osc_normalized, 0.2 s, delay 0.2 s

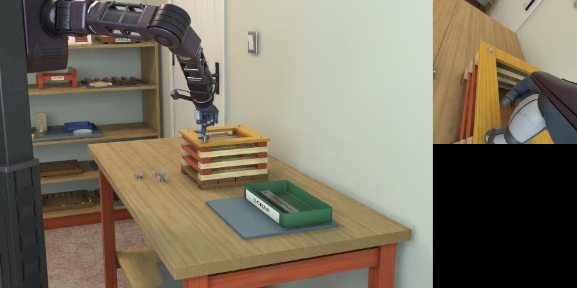R 384 -357 169, 0 3 -100, 91 41 1, 28, tips 13 10 105, 13 64 106, 5 37 62, -8 34 55, -18 33 50. Base. Camera -1028 -1426 544, 79 57 -23, 58 -81 -1

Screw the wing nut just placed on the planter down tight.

[0.040, -0.051, -0.002, -0.004, 0.008, -0.186, 0.81, 0.000, 0.006, -0.001, 0.000, 0.000, 0.000, 0.000, 0.000, 0.000, 0.000, 0.000, 0.000, 0.000, 0.000, 0.000, 0.000, 0.000, 0.000]
